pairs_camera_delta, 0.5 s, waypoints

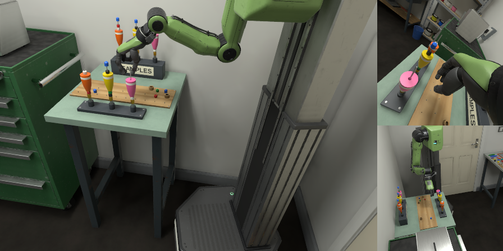R -230 -208 951, -10 80 59, -99 -16 5, 17, tips 15 31 125, 24 63 126, 6 63 126, -10 40 66. Base. Camera 548, 7 -81 -59

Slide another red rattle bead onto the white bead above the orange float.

position x=+97 y=+41 z=+104 rotation rx=-3.3 ry=+2.3 rz=+3.4 grip=+1 thumb thumb_x=+0 thumb_y=+0 thumb_z=+0 index index_x=+0 index_y=+1 index_z=+0 middle middle_x=+0 middle_y=+0 middle_z=+0 ring ring_x=+0 ring_y=+0 ring_z=+0 | base forward=+0 left=+0 turn_left=+0.0
